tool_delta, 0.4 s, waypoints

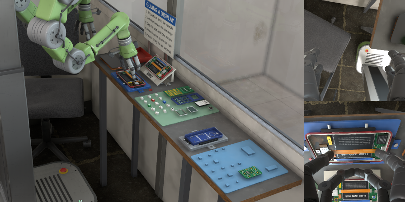R -44 914 1879, 23 96 12, -47 0 88, 78, tips 18 -47 147, 18 48 146, -18 6 138, -18 -5 138. L -294 883 2172, 0 100 0, 57 0 -82, 126, tips 18 74 147, 18 -74 147, -18 -74 147, -18 74 147. Base. Camera 961, 2 49 87, 100 -5 0

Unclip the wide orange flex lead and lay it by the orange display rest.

R500501498500500500485t500539490i500443480m500488494r500512494 L500500500 B500500500
